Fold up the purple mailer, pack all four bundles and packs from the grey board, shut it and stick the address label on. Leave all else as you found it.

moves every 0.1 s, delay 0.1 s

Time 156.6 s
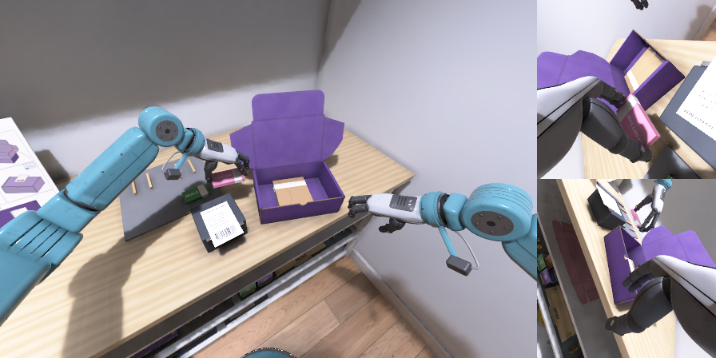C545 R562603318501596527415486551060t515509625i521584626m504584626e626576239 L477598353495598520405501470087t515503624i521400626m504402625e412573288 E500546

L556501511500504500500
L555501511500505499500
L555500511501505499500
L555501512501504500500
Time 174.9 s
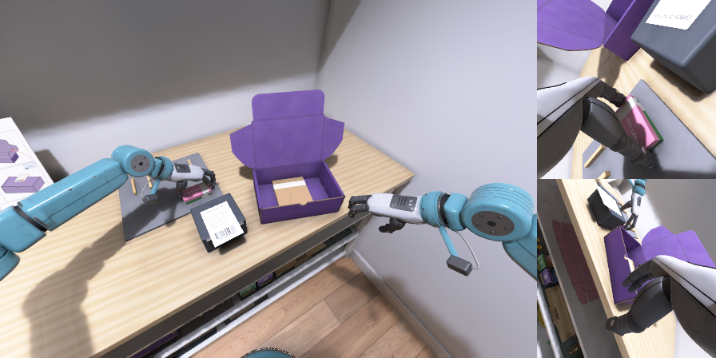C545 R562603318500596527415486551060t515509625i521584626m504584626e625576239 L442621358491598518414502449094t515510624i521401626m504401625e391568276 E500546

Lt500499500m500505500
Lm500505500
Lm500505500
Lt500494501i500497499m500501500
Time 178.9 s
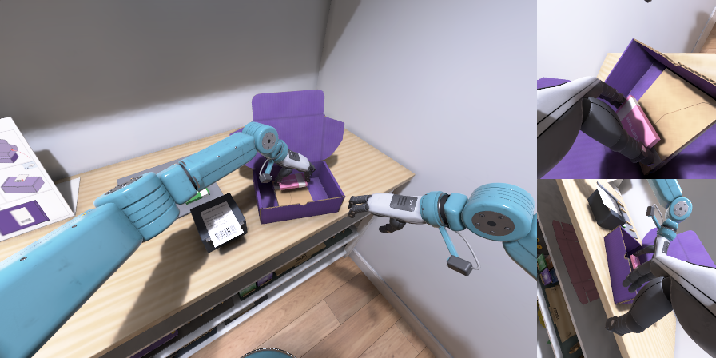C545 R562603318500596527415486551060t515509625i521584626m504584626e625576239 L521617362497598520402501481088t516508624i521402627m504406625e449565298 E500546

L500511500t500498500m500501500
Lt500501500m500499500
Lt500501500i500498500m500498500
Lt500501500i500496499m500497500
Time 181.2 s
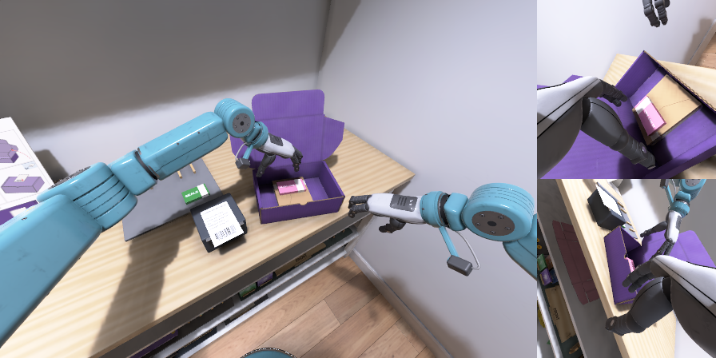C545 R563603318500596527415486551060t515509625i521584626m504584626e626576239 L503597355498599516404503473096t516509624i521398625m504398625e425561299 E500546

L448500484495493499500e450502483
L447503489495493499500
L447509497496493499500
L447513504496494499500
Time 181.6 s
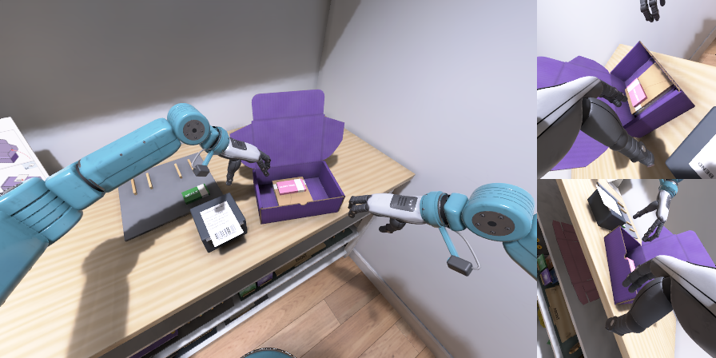C545 R562603318500596527415486551060t515509625i521584626m504584626e626576239 L481598350499599511407503462095t516508624i521398626m504398625e406562291 E500546

L448515509496494499500
L449517511496494498500
L449517511496494498500
L448517511497494499500
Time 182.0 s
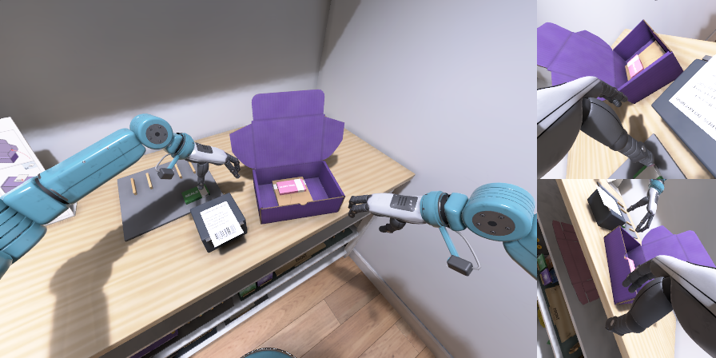C545 R562603318500596527415486551060t515509625i521584626m504584626e626576239 L459605354501600505411503454095t516508624i521398626m504398625e397564284 E500546

L449516511497494500500
L453515510497494499500e491498493
L470509507
L489503503
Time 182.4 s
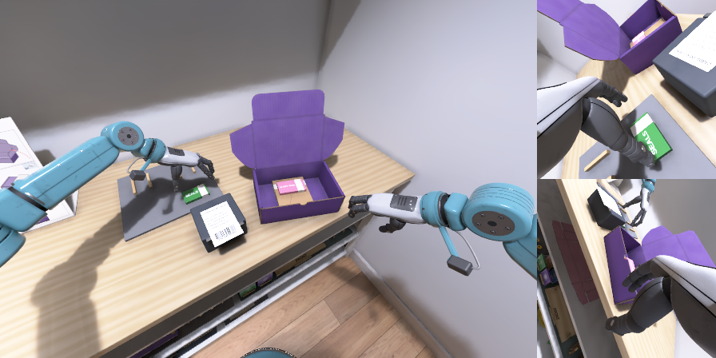C545 R563603318500596527415486551060t515509625i521584626m504584626e626576239 L440611358502600501415503448095t516508624i521398626m504398625e393564280 E500546

L499501500
hold
hold
hold
L501516500
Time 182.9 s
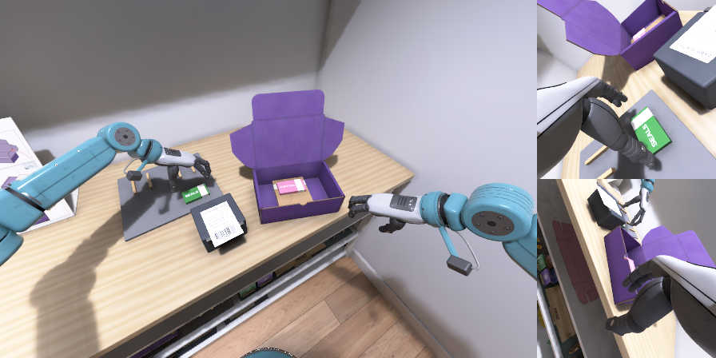C545 R562603318500596527415486551060t515509625i521584626m504584626e626576239 L440611358502600501415502448095t516508624i521398626m504398625e393564280 E500546

L502530500500501500500
L502532500
L501523500
L500512500
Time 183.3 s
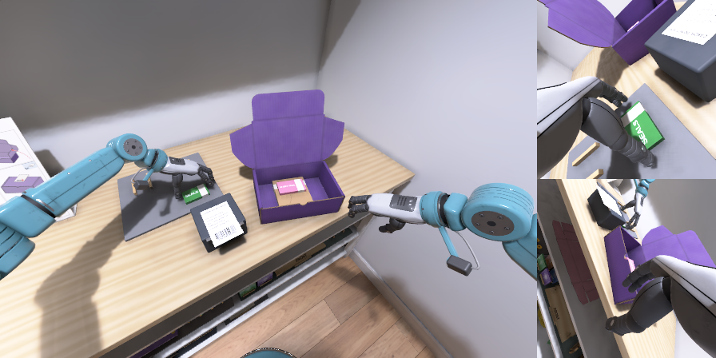C545 R562603318500596527415486551060t515509625i521584626m504584626e626576239 L441622358502600501414502449095t516508624i521398626m504398625e396569280 E500546

L500504500
hold
Lt500496500m500503500
Lt500494500i500502500m500506500
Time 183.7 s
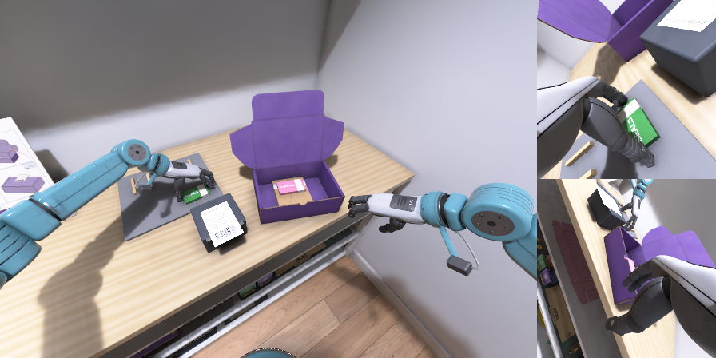C545 R562603318500596527415486551060t515509625i521584626m504584626e625576239 L441623358502600501414502449095t516509624i521398626m504398625e396569280 E500546

hold
Lt500492501i500504500m500506501
Lt500492501i500504500m500506501
Lt500492501
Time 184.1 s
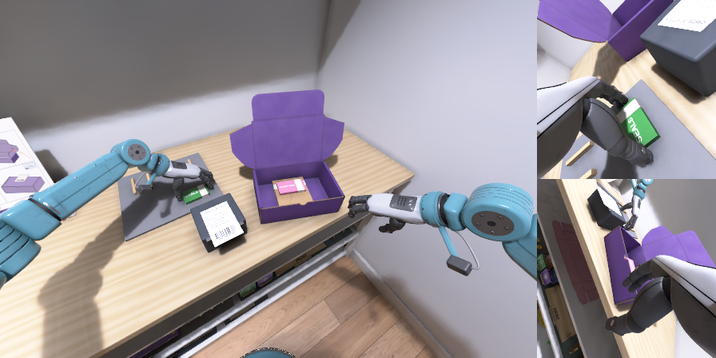C545 R562603318500596527415486551060t515509625i521584626m504584626e625576239 L440623358502600501414502449086t515504624i521403626m504404625e396569280 E500546

Li500503500m500505500
Lt500493501i500503500m500505500
Lm500505500
Li500503500m500505500
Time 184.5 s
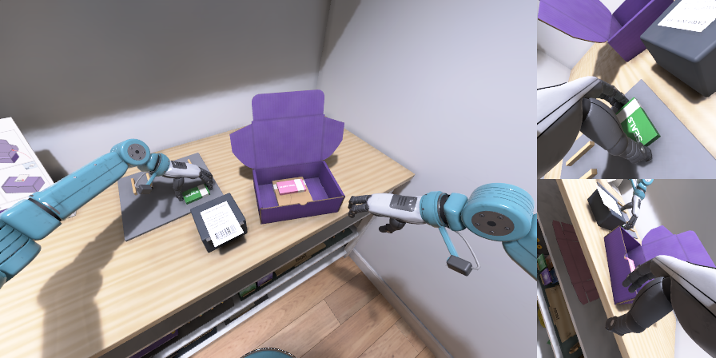C545 R562603318500596527415486551060t515509625i521584626m504584626e625576239 L440623358502600501414502449079t515502624i521408626m504409625e396569280 E500546

Lt500496501m499500500
Lt500498500i500503499
Lt500499500i500503500m500499500
Lt500498500i500499500m500501500
Lt500493501i500501500m500502500
Lt500491501i500502500
Li500504500m500503500
Lt500491501
Lt500491501m500503500
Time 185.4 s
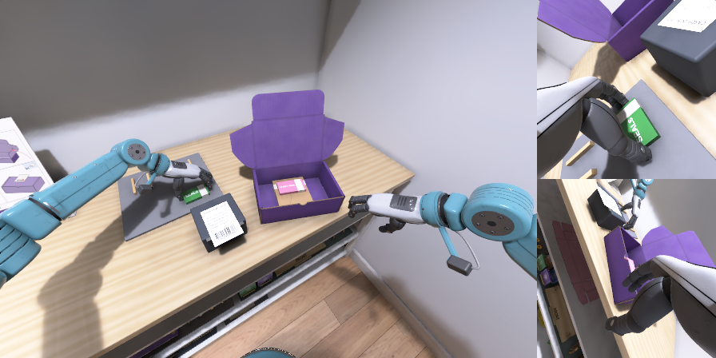C545 R562603318500596527415486551060t515509625i521584626m504584626e625576239 L440623358502600501414502449077t515502624i521410625m504410625e396569280 E500546

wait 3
L501484499
L504466499500501500500
L513458499500505500500
L524462497500511500500
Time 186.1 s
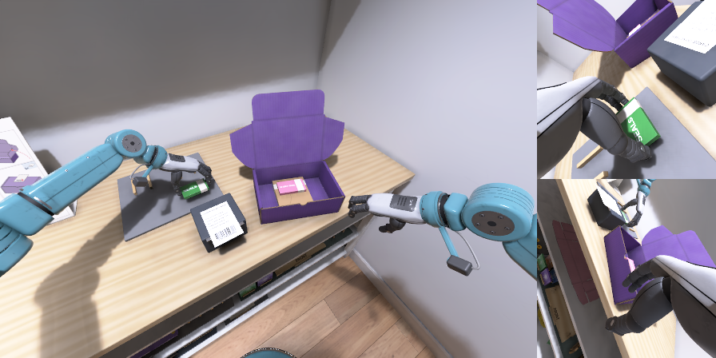C545 R562603318500596527415486551060t515509625i521584626m504584626e626576239 L443612357501600501413502451076t515501624i521410625m504410625e395565281 E500546

L535466496500516500500e513486518
L541469495500518500500e519486521
L545474494499517500500
L547479494499515500500
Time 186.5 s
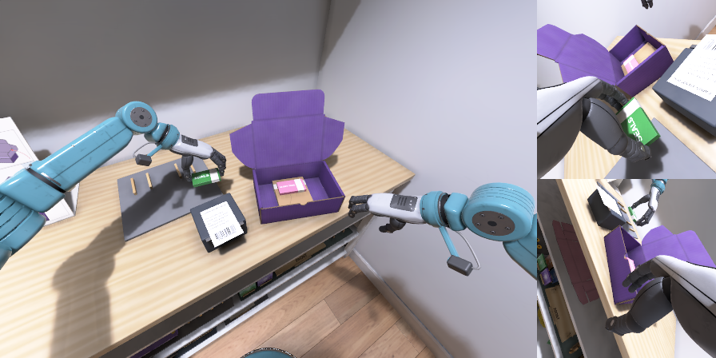C545 R563603318500596527415486551060t515509625i521584626m504584626e626576239 L459599355501600501404502473076t515501624i521410625m504410625e402560289 E500546

L550488494500509500500
L552496493
L553501493
L554503493500500499500
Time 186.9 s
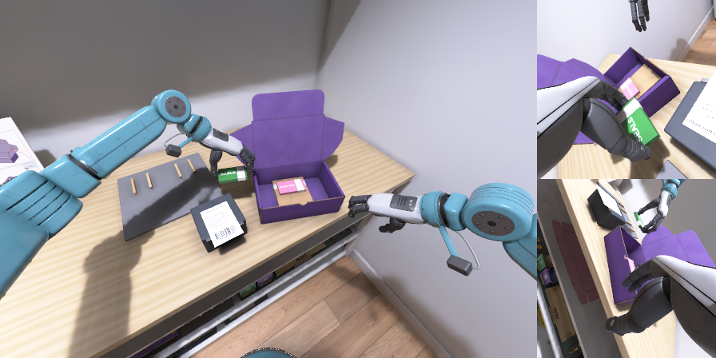C545 R562603318500596527415486551060t515509625i521584626m504584626e626576239 L481596353501600500402501481076t515501624i521410625m504410625e414560295 E500546

L554504493e531500511
L553504493
L553503493
L553504493
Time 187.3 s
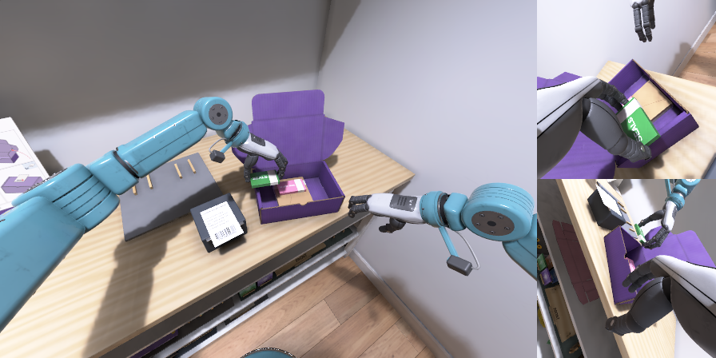C545 R562603318500596527415486551060t515509625i521584626m504584626e626576239 L504598350502600500402502481076t515501624i521410625m504410625e428560300 E500546

L554504493
L550503493
L531502496
L511501499
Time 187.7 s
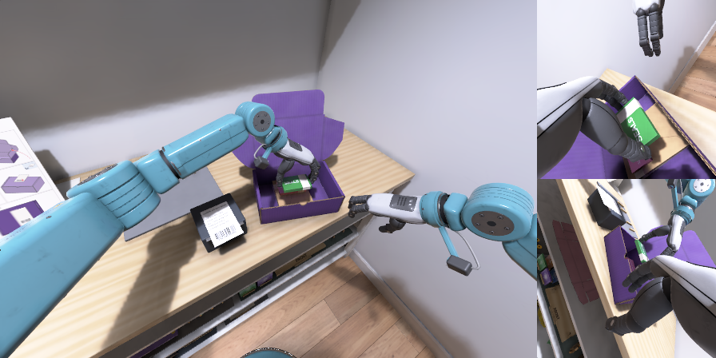C545 R562603318500596527415486551060t515509625i521584626m504584626e625576239 L523599347502600500402502481076t515501624i521410625m504410625e443559301 E500546

hold
hold
L500515500
L500531500
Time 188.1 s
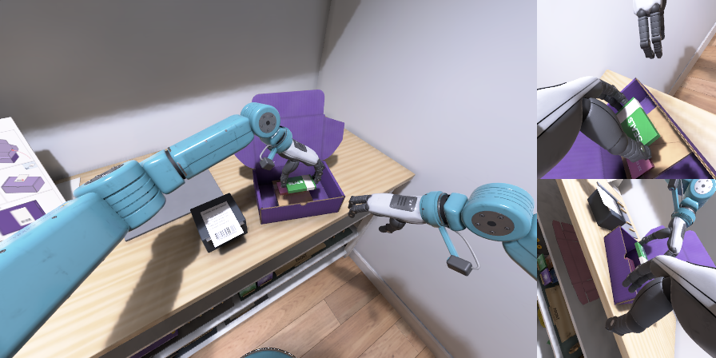C545 R562603318500596527415486551060t515509625i521584626m504584626e625576239 L524601348502600501402502481076t515501624i521410625m504410625e443561301 E500546

L499540500e503515495
L499540500
L500532500
L500521500t500494501
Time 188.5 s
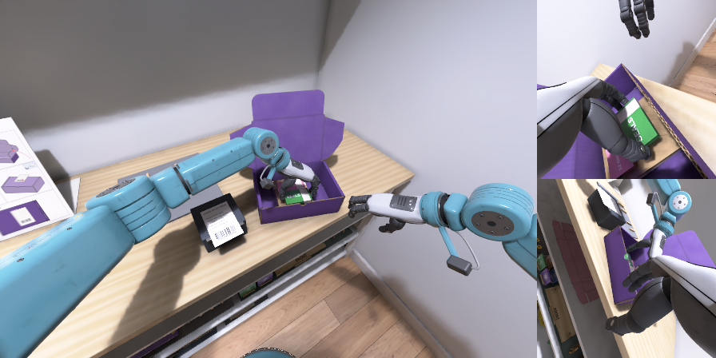C545 R562603318500596527415486551060t515509625i521584626m504584626e626576239 L523617348502600500402502481076t515501624i521410625m504410625e445567298 E500546

L500510500t500498500i500501500m500501500
Lt500501500i500499500m500499500
Lt500501500i500498500m500498500
Lt500502500i500498500m500498500
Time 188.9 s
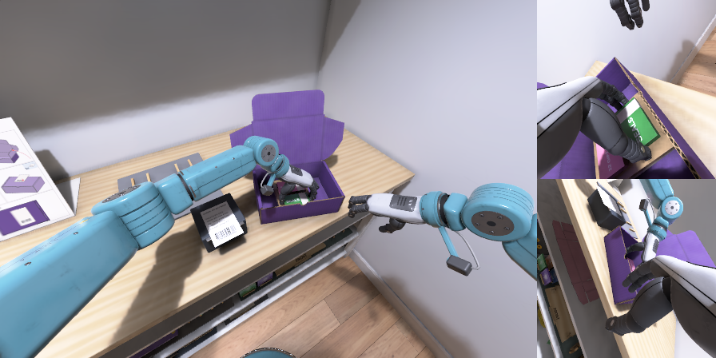C545 R562603318500596527415486551060t515509625i521584626m504584626e625576239 L523620348502600500402502481079t515502624i521409625m504409625e446568298 E500546

Lt500502500i500497500m500497500
Lt500506500i500493500m500493500
Lt500511498i500491500m500488500
Lt500511497
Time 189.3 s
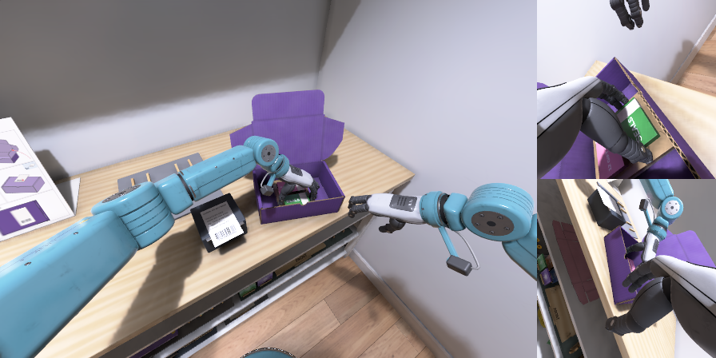C545 R562603318500596527415486551060t515509625i521584626m504584626e625576239 L523620348502600501402502481093t515509624i521401625m504401626e446568298 E500546

Lt500507498i500495500
Lt501500500
Lt500496502
hold
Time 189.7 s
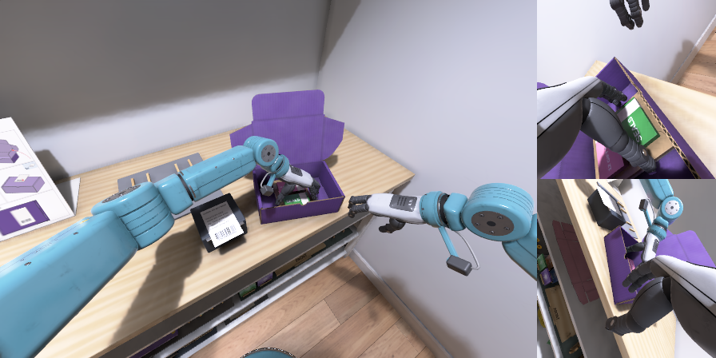C545 R562603318500596527415486551060t515509625i521584626m504584626e625576239 L523620348502600501402502481096t516514623i521397625m504396625e446568298 E500546

hold
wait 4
L500478500
L499457500500501500500t500501500i500497499m500498500
L495449500501502501500
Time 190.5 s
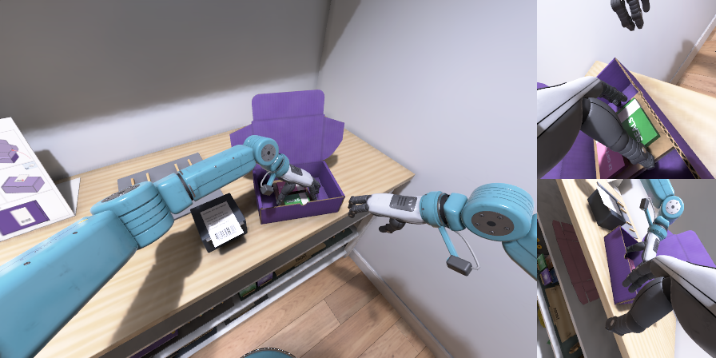C545 R562603318500596527415486551060t515509625i521584626m504584626e625576239 L523613348502600501402502481096t515511623i521397625m504396625e444565299 E500546

R499500501500499500500t500497500i500503500m500503500 L488457500501504501500
R492497507500493498500t500492500i500509500m500509500 L474471500503510501500
R485495514499486496500t500487500i500513500m500514500 L461485499505515502500
R481493518499483496500t500484499i500516499m500517499 L455492499505517502500e467495499
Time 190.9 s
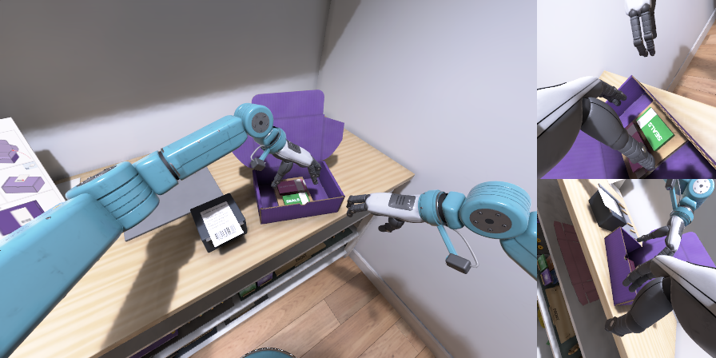C545 R560602320500596527412487545071t515504625i521591626m504590626e623577246 L515598348501600505400501492096t515512623i521395624m504394625e435560301 E500546

R481493518500483496500t500486498i500512498m500514499 L454494499505517502500
R481493517500482496500 L454494499506518502500
R481493517500482496500t500497499i500503499m500503500 L454494499506518502500
R481493517499483496500t500499500 L454494499506517503500
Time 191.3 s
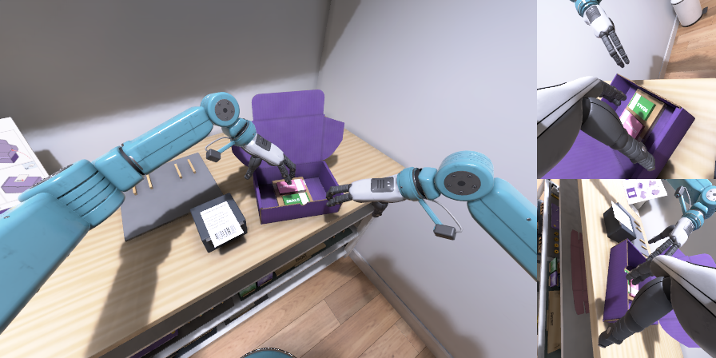C545 R552599327499596527402493521096t515488623i521605624m504606625e616579262 L496595347500599514402498517096t515512623i521395624m504394625e422558299 E500546

R481493517499483496500 L454494499506517503500
R481493517500482496500 L454494499506518503500
R481493518500483496500 L456494499505516502500
R481493518500483496500 L472496500503510501500
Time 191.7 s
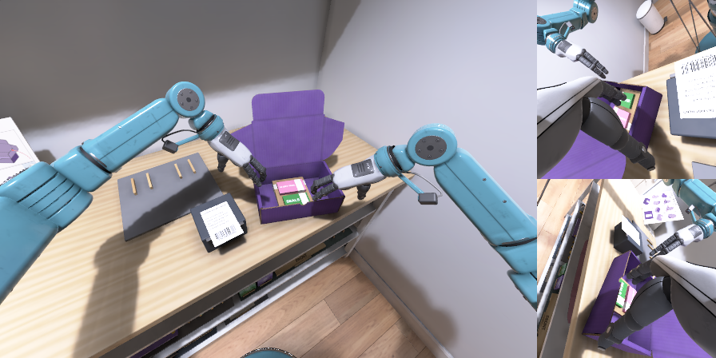C545 R544597335498597526400499495096t515488623i521606624m504606625e606577276 L476592347501597523409492541096t515512623i521395624m504394625e411557295 E500546

R481493517500483495500
R481493517500483495500 L500500500
R481493518500483496500
R480493518499483496500
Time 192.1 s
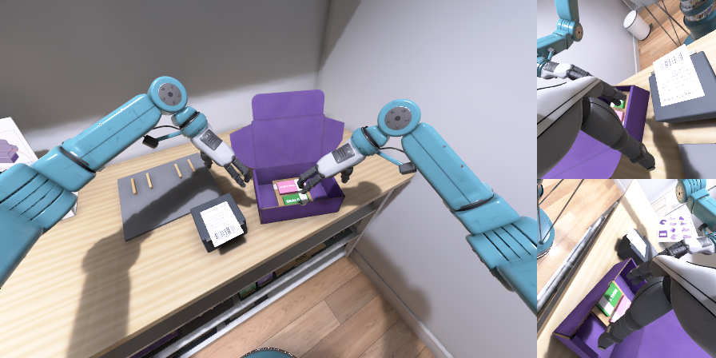C545 R536594342498597525405506470096t515488623i521606624m504606625e594571289 L472591347502597524412490546096t515512623i521395624m504394625e410556295 E500546

R482493516500484496500
R489495510500490497500
hold
hold
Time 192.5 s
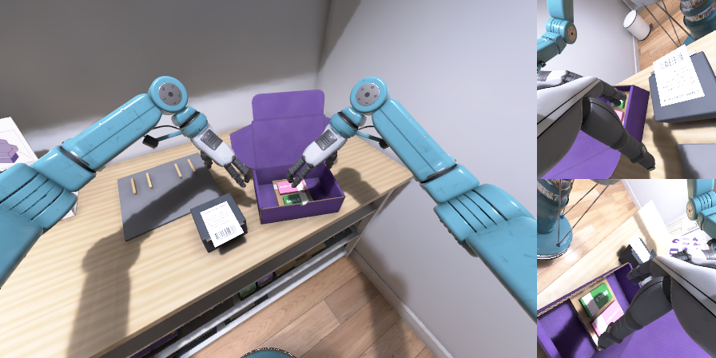C545 R530591347498597523413510452096t515488623i521606624m504606625e585565295 L472591347502597524412490546096t515512623i521395624m504394625e410556295 E500546

hold
hold
hold
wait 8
R500495500e498497499 L500495500e503497499
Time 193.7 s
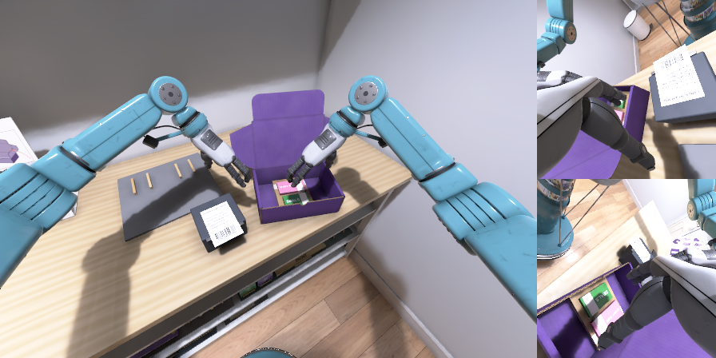C545 R530591347498597523412510453096t515488623i521606624m504606625e586565295 L472591347502597524412490546096t515512623i521395624m504394625e410556295 E500546

R500487499501500500500e495490497 L500487500e507494498
R499479499e494481496 L500479499e510489496
R499474499e493476497 L500474499e511485496
R500472500e493475498 L500472499e511483497
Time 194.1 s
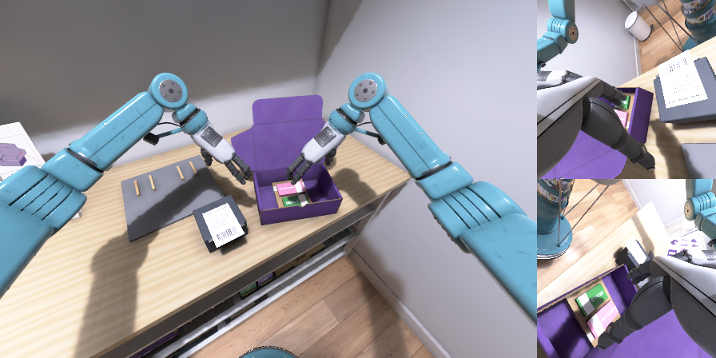C545 R530590350498597524412510453096t515488623i521606624m504606625e583565297 L472590350502597524412490546096t515512623i521395624m504394625e413559296 E500546

R501476500e494477497 L500476500500500501500e509483497
R500480500e494479497 L500481500e508483496
R500482500e494479496 L500481500e508483496
R500480500e494477497 L500480501e508482496
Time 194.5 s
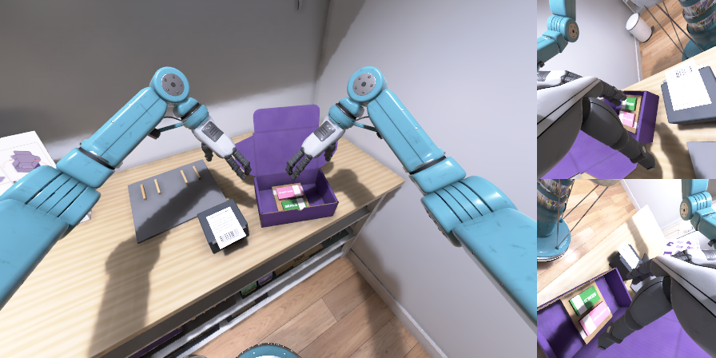C545 R530589353498597524412510453096t515488623i521606624m504606625e581565299 L472589352502597524412490546096t515512623i521395624m504394625e417560298 E500546

R500480500e494477497 L500481501e508482496
R499483500e494479496 L501483500e509484496
R500490501e494483496 L500489500e508488496
Re495492498 Le506495497
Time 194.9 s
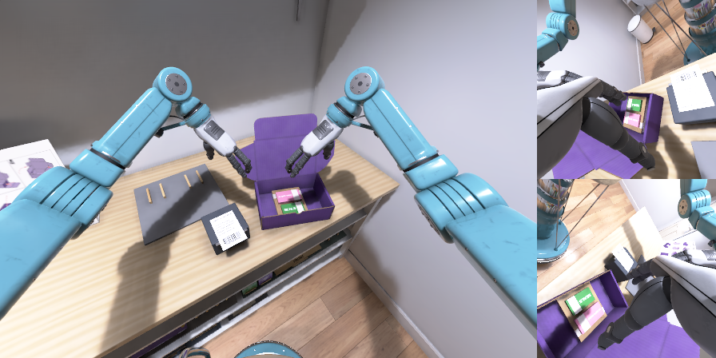C545 R530591356498597524412510453096t515488623i521606624m504606625e578565300 L472591356502597524412490546096t515512623i521395624m504394625e421562299 E500546

R500500500499500500500 L500501501
L500501501
hold
hold
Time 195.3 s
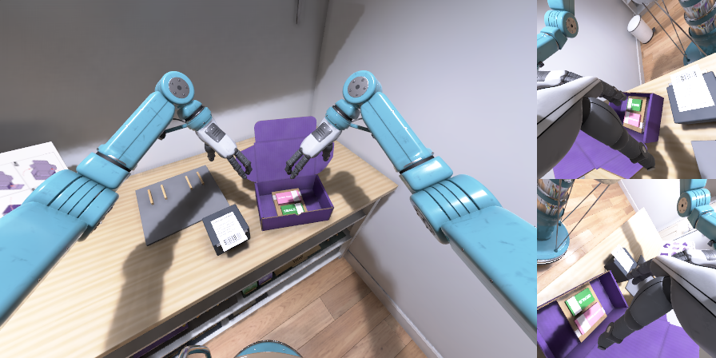C545 R530592356498597523412510453096t515488623i521606624m504606625e578565300 L472592356501597524412490546096t515512623i521395624m504394625e422563299 E500546

B501498501
B506492505
B513482511
B521471517
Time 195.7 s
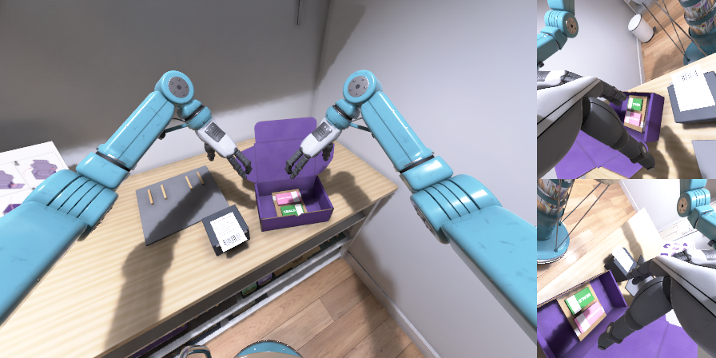C545 R530592356498597524412510453096t515488623i521606624m504606625e578565300 L472592356502597525412490546096t515512623i521395624m504394625e422563300 E500546

B528461522
B533455526
B536452529
B536452529
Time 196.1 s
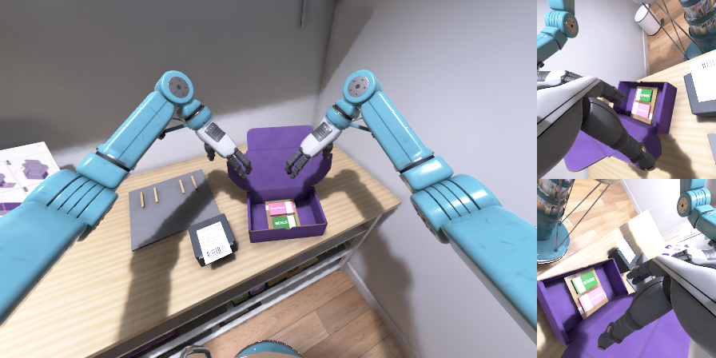C545 R530592356498597523412510453096t515488623i521606624m504606625e577565300 L472592356501597524412490546096t515512623i521395624m504394625e422563299 E500546

B534455527
B529461523
B523469519
B516479513
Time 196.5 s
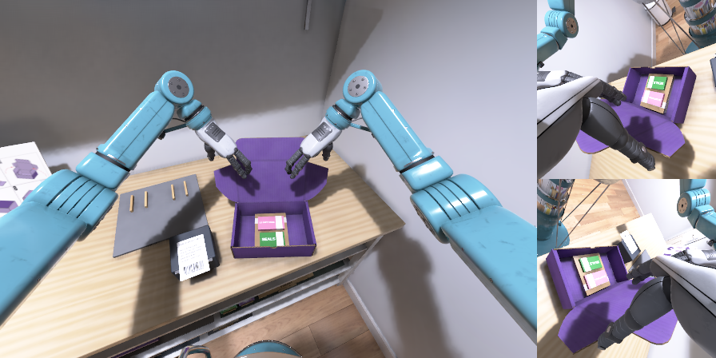C545 R530592356498597523412510453096t515488623i521606624m504606625e577565299 L472592356501597524412490546096t515512623i521395624m504394625e421563299 E500546

B508490507
hold
hold
hold
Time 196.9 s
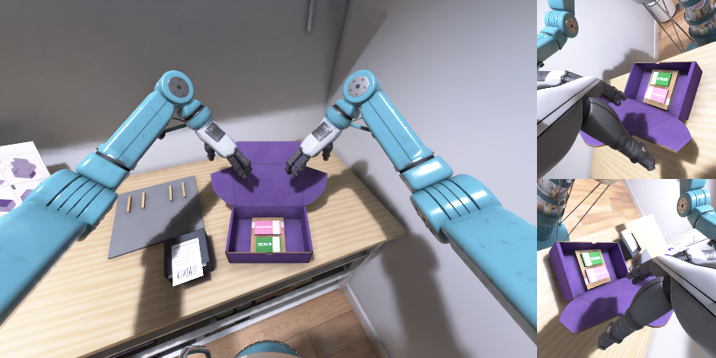C545 R530592356498597523412510453096t515488623i521606624m504606625e578565300 L472592356501597524412490546096t515512623i521395624m504394625e422563299 E500546

hold
hold
hold
hold
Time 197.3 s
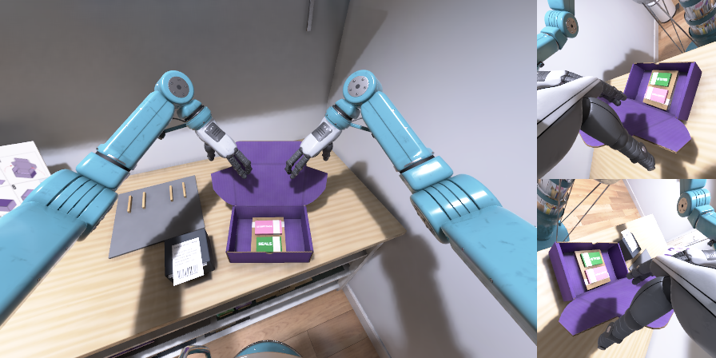C545 R530592356498597523412510453096t515488623i521606624m504606625e578565300 L472592356501597524412490546096t515512623i521395624m504394625e422563299 E500546

R500514503501500500500 L501514503
R501528507 L502528506501500500500
R501534508501500500500 L502534507
R501532507502500500500t500502501i500498501m500498500 L502532507502499500500t500499501i500501501m500502500
